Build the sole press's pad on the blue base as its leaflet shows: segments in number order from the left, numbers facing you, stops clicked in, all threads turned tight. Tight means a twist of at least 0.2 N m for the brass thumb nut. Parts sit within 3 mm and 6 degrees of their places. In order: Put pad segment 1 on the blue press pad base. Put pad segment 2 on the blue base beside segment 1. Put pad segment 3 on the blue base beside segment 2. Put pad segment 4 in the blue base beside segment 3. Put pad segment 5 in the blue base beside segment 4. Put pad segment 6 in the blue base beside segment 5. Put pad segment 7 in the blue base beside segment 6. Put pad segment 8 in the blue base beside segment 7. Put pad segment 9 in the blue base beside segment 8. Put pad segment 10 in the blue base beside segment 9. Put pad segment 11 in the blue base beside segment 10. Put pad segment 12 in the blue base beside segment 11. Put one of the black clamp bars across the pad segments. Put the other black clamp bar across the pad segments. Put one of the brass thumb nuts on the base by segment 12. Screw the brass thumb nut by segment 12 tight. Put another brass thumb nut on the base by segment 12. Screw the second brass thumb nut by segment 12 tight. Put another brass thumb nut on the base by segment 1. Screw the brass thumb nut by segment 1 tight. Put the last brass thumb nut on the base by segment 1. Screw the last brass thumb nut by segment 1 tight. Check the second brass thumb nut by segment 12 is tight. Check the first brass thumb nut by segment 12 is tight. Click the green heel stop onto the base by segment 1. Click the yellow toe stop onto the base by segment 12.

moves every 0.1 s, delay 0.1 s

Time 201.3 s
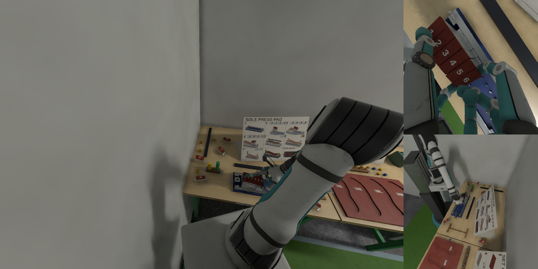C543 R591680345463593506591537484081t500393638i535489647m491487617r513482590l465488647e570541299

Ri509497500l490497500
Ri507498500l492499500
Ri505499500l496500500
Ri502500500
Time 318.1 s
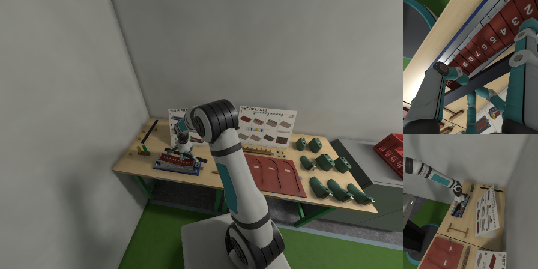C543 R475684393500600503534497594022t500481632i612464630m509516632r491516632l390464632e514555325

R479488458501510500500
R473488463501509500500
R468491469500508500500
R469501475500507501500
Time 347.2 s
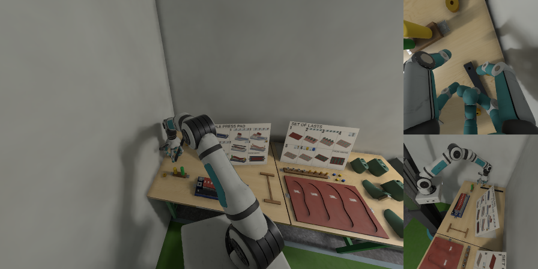C543 R455693406500599489499511599056t500431646i531490646m491488617r513482590l469490646e502578338

hold
hold
hold
R503511499
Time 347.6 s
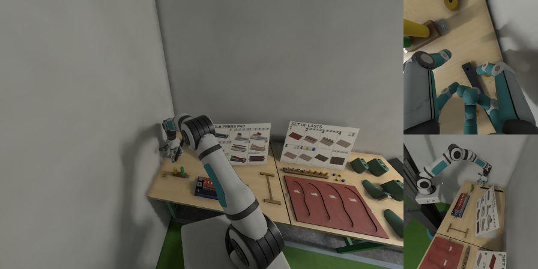C543 R454693406500600490498510600056t500431646i531490646m491488617r513482590l469490646e501578338

R505522498
R504523498
R502517499500500500500
R501509499
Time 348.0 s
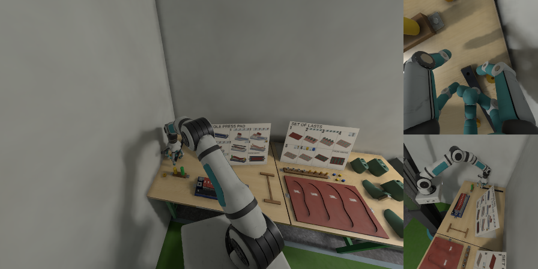C543 R455702406500600490498510599056t500431646i531490646m491488617r513482590l469490646e501581340

hold
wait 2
R501499499
Ri493502501l507502501
hold
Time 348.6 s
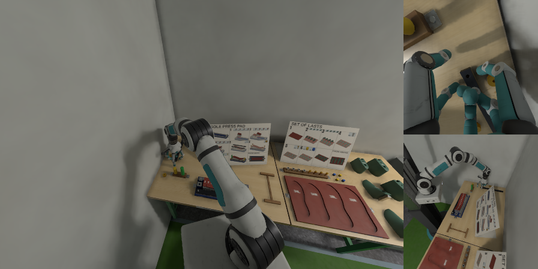C543 R455703406500600490498510599056t500431646i531490646m491488617r513482590l469490646e500583341

Ri493502501l507502501
Ri493503501l507502501
Ri493503500l507502500
Ri493503500l507502500
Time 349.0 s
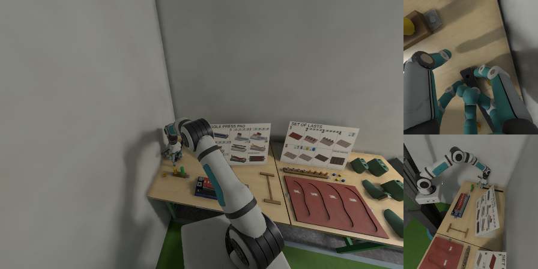C543 R455703406500600490498510599056t500431646i523492648m491488617r513482590l477493648e500583341

Ri493502500l507502500
Ri493502500l507502499
Ri493502500l507502499
Ri493502499l508502499
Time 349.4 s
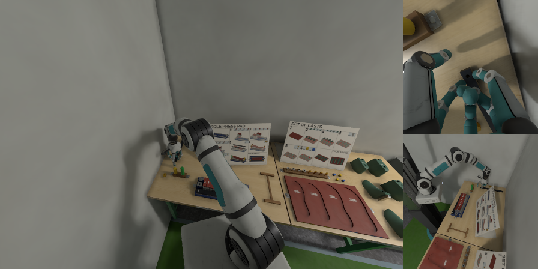C543 R455703406500600490498510599056t500431646i518494650m491488617r513482590l482494649e500583341

Ri490502497l508502498
Rl510503497
hold
R504500495500499500500
R508500488500496500500
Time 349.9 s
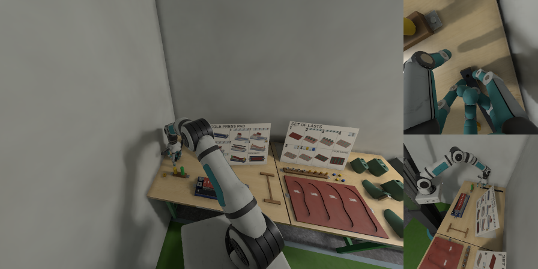C543 R455703406500600490498510599056t500431646i518495651m491488617r513482590l483495651e500583341

R510500484500495500500
R510500483500496500500
R508500487500497499500
hold
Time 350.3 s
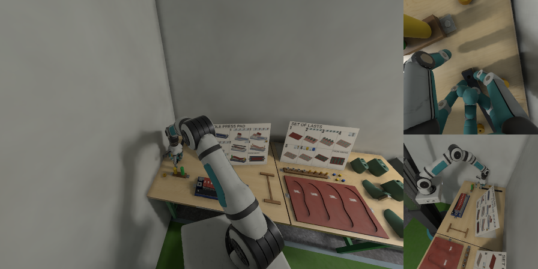C543 R458703401500600491493509599056t500431646i519498651m491488617r513482590l484497650e501578338

R502500498499499500500
hold
hold
R501500498
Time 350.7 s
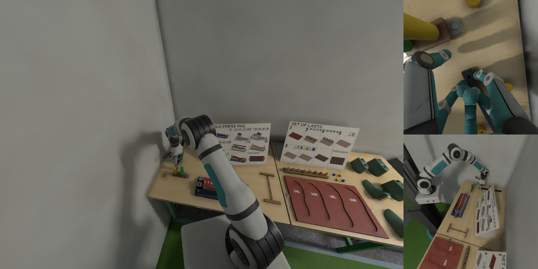C543 R459703399501599490491510599056t500431646i518498651m491488617r513482590l484497650e502577338

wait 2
Ri507498500l493498500
Ri506497500l493497500
Ri506496500
Ri506496500l494497500
Ri506496500l494496500
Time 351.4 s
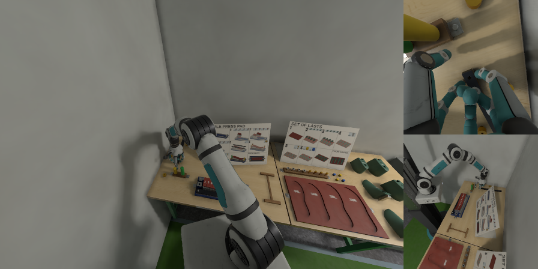C543 R459703399501599490491510599056t500431646i523496650m491488617r513482590l478495650e502577338

R501499500i506496499l494496499
Ri506496499l494497499
Ri506497499l493497499
Ri503498498l496498499
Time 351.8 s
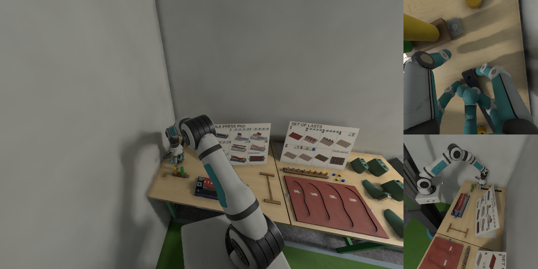C543 R459703399501599490491510599056t500430646i529491650m491488617r513482590l472491649e502577338

Ri501499498l498499498
Ri499500498l500500498
hold
R501497499
R501492500
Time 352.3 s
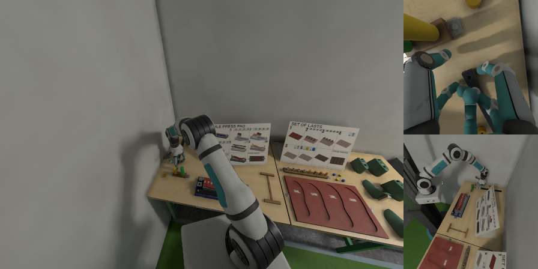C543 R459703399501599490491510599056t500430646i531490647m491488617r513482590l469490647e502577338

R502486502
R503487508
R504491514
R504496515
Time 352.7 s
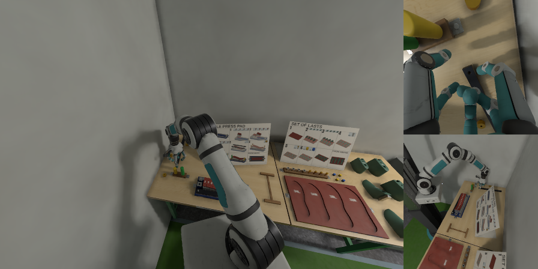C543 R460699401501599490491510599056t500430646i531490647m491487617r513482590l469490647e502576338

R503498513
R502499507
hold
hold
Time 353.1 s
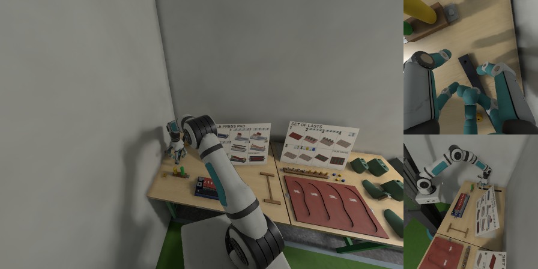C543 R461698406501599489491511599056t500430646i531490647m491488617r513482590l469490647e503579340

Rt500514500i509497500m502502506r499502510l491497500
Rt500521500i515495503m506508512r497504513l484495503
Ri516495503m506508512r497504513l484495503
Ri516495502m507509511r497505513l484495502
Ri516495501m507510510r496505513l484495501
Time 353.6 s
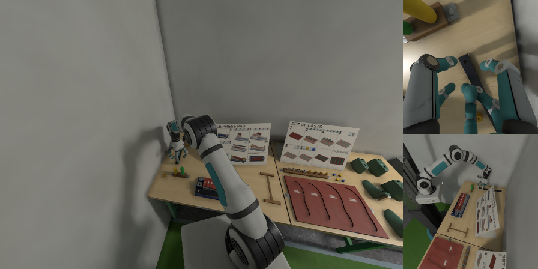C543 R461698406501599490491510599037t500448647i543486649m495494627r511484600l456486649e503579340

Ri516495500m507509508r496506512l484495500
Ri516495499m507509506r495507512l484495499
Ri516495498m506509505r495507512l484495498
Ri516495497m506509505r494508512l484495497
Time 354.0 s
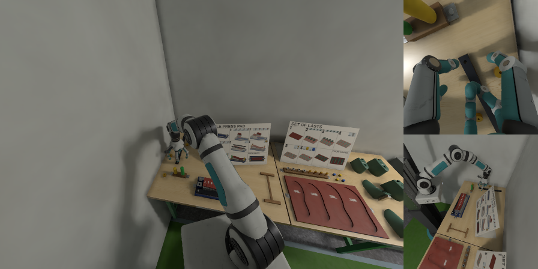C543 R461698406501599490491510599028t500451646i561480650m503504637r507490614l439480650e503579340

Ri516495496m506509504r494508511l484495496
Ri516495495m507509504r493509511l484495495
Ri516495494m507509503r493510510l484495494
R502499500i515495493m507509503r493510509l485495493
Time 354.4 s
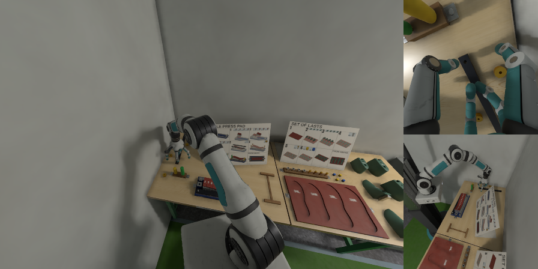C543 R461698406501599490491510599029t500451646i580474646m510514642r500499628l420474646e503579340

R503499500i515495492m507509503r492511509l485495492 B500502500
R506499500t500505497i515495492m507509502r492511508l485495492 B500504500
R508498501i512496493m507509501r492512507l489496493 B500507500
R511498501t500503499i509497495m506509501r492511506l492497495 B501510500
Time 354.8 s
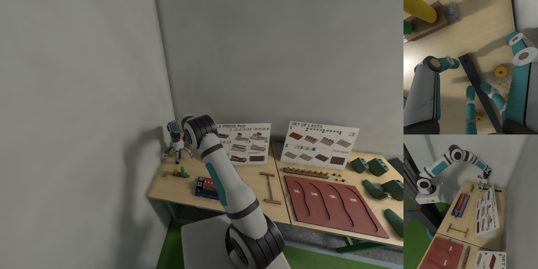C543 R462698407501599490491510599046t500453646i598469638m518524645r492512639l402468638e503578340

R513499501t500498501i507497495m507509501r492511504l493498496 B501513500
R514500502t500495502i506498496m507510501r493510503 B501514500
R515499502i505498497r493509502l495498497 B500514500
R515498502i503499498r493509501 B500513500
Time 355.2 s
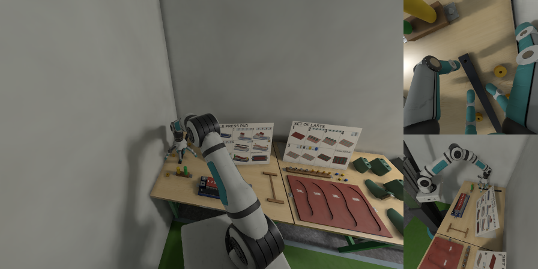C543 R467698408501599490491510599064t500454646i608465632m526535647r483524645l392465632e506577340

R514498502r493509501 B501512500
R512499502r493509501 B501511500
R509500501r495508501 B500509500
R506499500r496505500 B500506500
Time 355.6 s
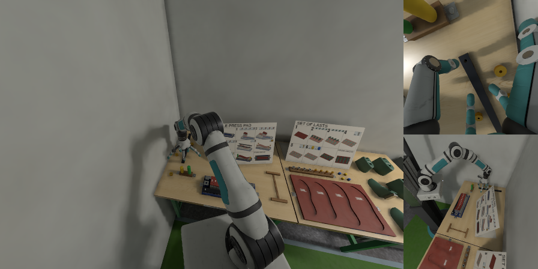C543 R472698409501599490491510599077t500451646i611464630m529539647r475535647l389464630e509576341

R504498499
hold
hold
hold
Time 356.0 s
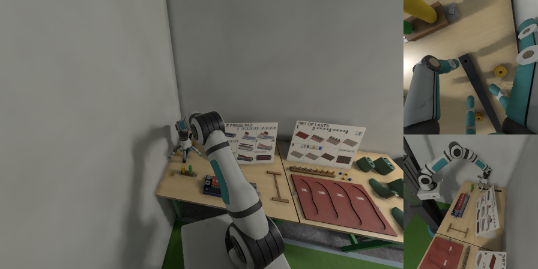C543 R474698409501599490491510599082t500451646i611464630m529539647r471539647l389464630e509575341

hold
R501495500501492501500t500502500i502499499m498498500r502498500l498500499
R501490502501483502500t500505500m496495498r504495499
R501488505502474503500t500509496m494492494r506493495
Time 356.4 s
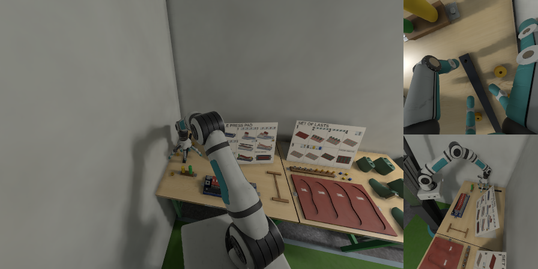C543 R474698409501600490486510599081t500451646i611464630m528539647r471539647l389464630e509575341

R501488507502467503500t500511492m493491490r507491491
R501489508502462503500t500511488m493491488r507491488
R501490509503460503500t500510490m495492491r506491490
R501491510503460502500t500507497i499501502m499498500r502497500l502500502
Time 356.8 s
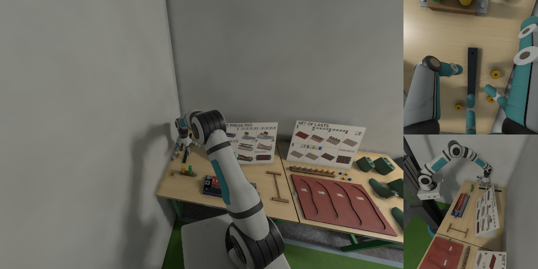C543 R474693412501600493442506581056t500464639i613463629m520528637r479529638l387464629e510573340

R501491510503460502500t500497503i500501500m501500499r500500499l500499500
R501494510503464501500t500498500m499499498r501499498
R501495510503470501500t500499497m499498497r501499497
R500499507502478501500t500504496i501499500m498498499r501498498
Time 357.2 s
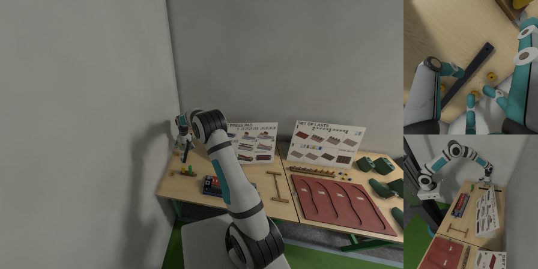C543 R474690417500600498406501534049t500466637i612464630m519525634r482526634l387463629e511573340

R501503504501486500500t500508495i498500502m496495497r503495497l503501502
R501503501500493500500t500500499i500499500m499500500r501499500l500501500
Rt500498501m499500500r500499500
Rt500502499i497501502m498497498r503496498l502501502
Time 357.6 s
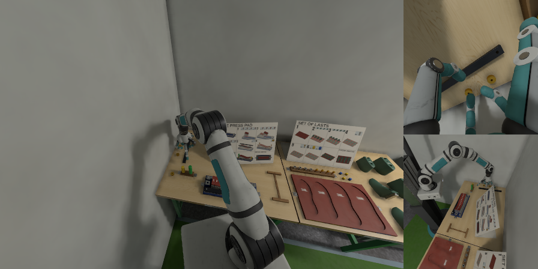C543 R473691419500600500401500511039t500472631i612464630m516522631r484522631l389464630e511574341

Rt500499501i501500499m501501501r499501501l499500499
Rt500500499i501500499m501500500r500501500
Rt500499501m502503502r498503502
hold
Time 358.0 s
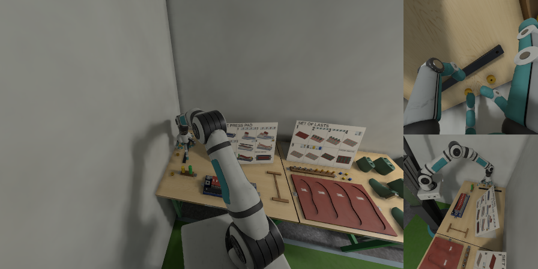C543 R473691419500600500401500511040t500470632i612464630m516522632r484522632l388464630e511574341

Rm501501501
R501500501
R502507509
R503516518
R503521522
